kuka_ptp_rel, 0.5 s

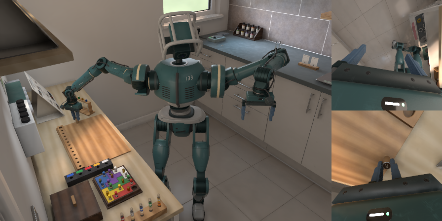R joints 79 126 -124 64 -61 55 -63, -60 -737 48, 0 0 -100, -18 -98 0, 21. L joints -1 116 17 113 120 -93 28, 345 380 355, 0 0 -100, 0 -100 0, 110. Torso joints 381. Base. Camera 1408 141 1013, -85 -14 -51, -14 99 -4

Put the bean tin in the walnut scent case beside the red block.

R: PTP_REL {A1 -4.82, A2 1.91, A3 5.45, A4 2.79, A5 0.21, A6 1.94, A7 0.84}
R: GRIP(15.0)
L: PTP_REL {A1 0.03, A2 -0.05, A3 -0.04, A4 -0.01, A5 -0.04, A6 -0.02, A7 -0.03}
